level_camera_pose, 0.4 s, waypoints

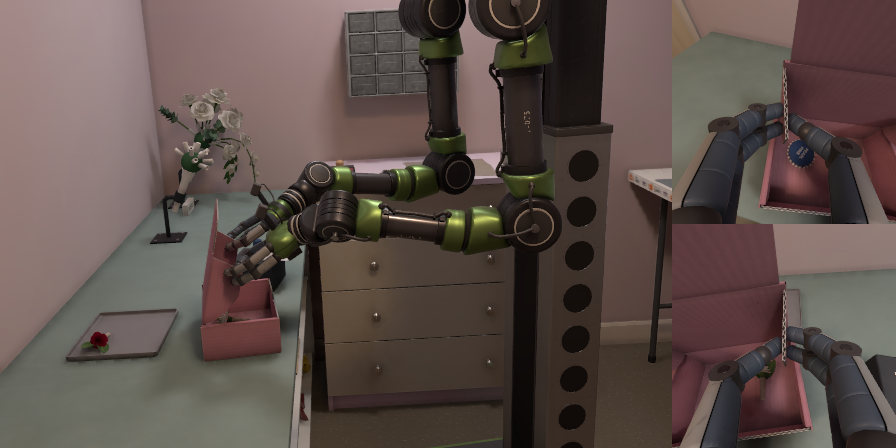R -251 447 1442, -86 50 -9, -10 0 99, 0, tips 0 -7 144, 12 9 145, -12 8 145. L -219 446 1251, -85 50 -19, -22 0 98, 0, tips 0 9 144, 12 -7 145, -12 -6 145. Base. Camera 614, -1 27 96, 100 5 0
R437612610414550491490500599000t500500500i500500500m500500500 L445612563415550481478500598000t500500500i500500500m500500500 B500500500

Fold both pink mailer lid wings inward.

R445620612410538478476500597000t500508496i500487494m500495498 L453620564408539493492500600000t500492497i500514493m500504498
